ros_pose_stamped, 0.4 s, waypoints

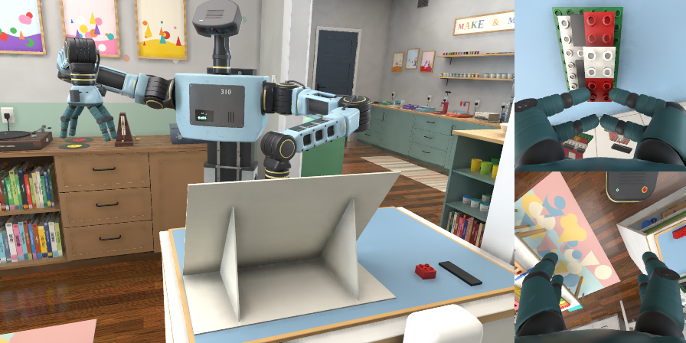R 426 -280 272, 0 0 -100, 0 100 0, 112, tips 19 -66 131, 19 66 131, -19 66 131, -19 -66 131. L 472 259 63, -1 0 -100, -22 98 0, 20, tips 19 17 109, 19 -19 109, -19 -9 105, -19 7 105. Base. Camera 1323 350 460, -95 -16 -27, -17 98 3
right_pose: {position: {x: 0.4262, y: -0.2801, z: 0.2724}, orientation: {x: 0.000, y: -1.000, z: 0.000, w: 0.001}}
right_gripper: {position: 0.1117}
right_thumb: {thumb_x: 0.0186, thumb_y: -0.0659, thumb_z: 0.1312}
right_index: {index_x: 0.0186, index_y: 0.0657, index_z: 0.1312}
right_middle: {middle_x: -0.0186, middle_y: 0.0657, middle_z: 0.1312}
right_ring: {ring_x: -0.0186, ring_y: -0.0657, ring_z: 0.1312}
left_pose: {position: {x: 0.4717, y: 0.2587, z: 0.0630}, orientation: {x: 0.110, y: -0.994, z: 0.001, w: 0.003}}
left_gripper: {position: 0.0198}
left_thumb: {thumb_x: 0.0186, thumb_y: 0.0172, thumb_z: 0.1087}
left_index: {index_x: 0.0186, index_y: -0.0189, index_z: 0.1087}
left_middle: {middle_x: -0.0186, middle_y: -0.0090, middle_z: 0.1048}
left_ring: {ring_x: -0.0186, ring_y: 0.0075, ring_z: 0.1047}
base: {forward: 0.0000, left: 0.0000, turn_left: 0.000}

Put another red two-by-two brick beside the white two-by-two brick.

right_pose: {position: {x: 0.4264, y: -0.2799, z: 0.2726}, orientation: {x: 0.000, y: -1.000, z: 0.000, w: 0.001}}
left_pose: {position: {x: 0.4718, y: 0.2588, z: 0.0653}, orientation: {x: 0.109, y: -0.994, z: 0.000, w: -0.001}}
left_gripper: {position: 0.0203}
left_thumb: {thumb_x: 0.0186, thumb_y: 0.0182, thumb_z: 0.1086}
left_index: {index_x: 0.0186, index_y: -0.0198, index_z: 0.1086}
left_middle: {middle_x: -0.0186, middle_y: -0.0100, middle_z: 0.1048}
left_ring: {ring_x: -0.0186, ring_y: 0.0084, ring_z: 0.1047}
